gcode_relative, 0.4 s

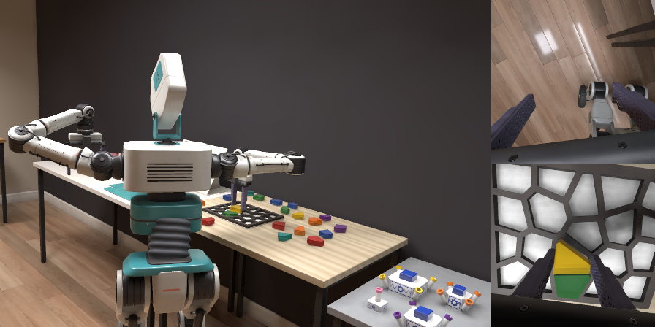R 318 -376 49, 1 0 -100, -89 -45 0, 58. L 320 320 227, 0 0 -100, 24 -97 0, 128. Base. Camera -1645 178 656, 94 -28 -19, -27 -96 5

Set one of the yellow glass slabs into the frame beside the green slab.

T1 G91 G1 X0.2 Y0.3 Z-9.0 A-0.1 B0.5 C-0.5 S50.4
